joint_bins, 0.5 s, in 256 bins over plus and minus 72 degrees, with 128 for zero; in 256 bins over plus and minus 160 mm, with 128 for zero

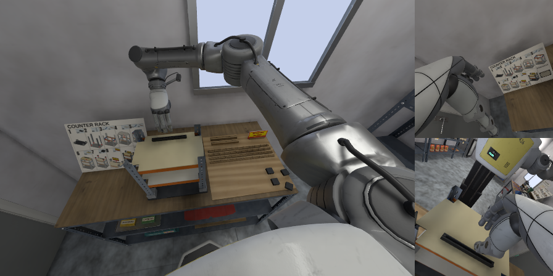R joints 95 31 -85 67 143 -102 -110, 596 -46 1206, -13 2 -99, -96 23 13, 34, tips 14 26 134, 25 76 136, 7 76 135, -11 77 131. L joints 44 96 -8 121 90 -86 42, 536 443 1434, 0 0 -100, -100 0 0, 104, tips 9 10 133, 25 -112 135, 7 -113 135, -11 -113 131. Torso joints 902. Base. Head -23 47. Camera 130 -27 1600, 63 -27 -73, -39 -92 0

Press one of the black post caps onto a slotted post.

118 162 127 162 142 144 134 121 128 125 128 128 131 128 128 131 128 128 132 128 128 128 128 128 128 128 127 255 128 128 128 128 128 128 128 128 128 128 128 128 127 128 128 128 128 128
